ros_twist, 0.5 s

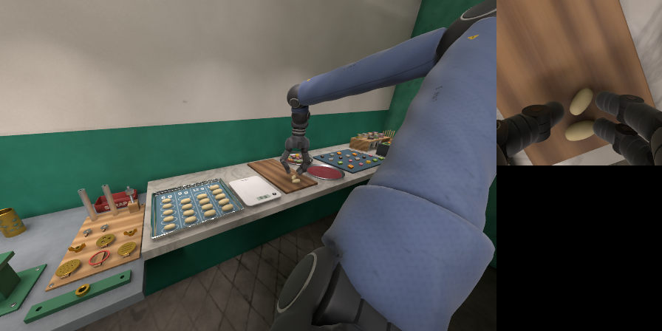R 335 -843 67, 0 1 -100, -83 -55 -1, 31, tips 0 -27 177, 15 26 179, -15 26 178. Base. Head -56 22. Camera 103 -85 407, 52 -77 -38, -83 -56 0

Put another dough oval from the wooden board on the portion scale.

twist: {linear: {x: -0.003, y: 0.001, z: -0.012}, angular: {x: -0.01, y: 0.01, z: -0.03}}
gripper: {position: 0.031}
thumb: {thumb_x: 0.000, thumb_y: 0.000, thumb_z: 0.000}
index: {index_x: 0.000, index_y: 0.000, index_z: 0.000}
middle: {middle_x: 0.000, middle_y: 0.000, middle_z: 0.000}
cmd_vel: {linear: {x: 0.000, y: 0.000}, angular: {z: 0.000}}
head: {pan: 0.00, tilt: 0.00}
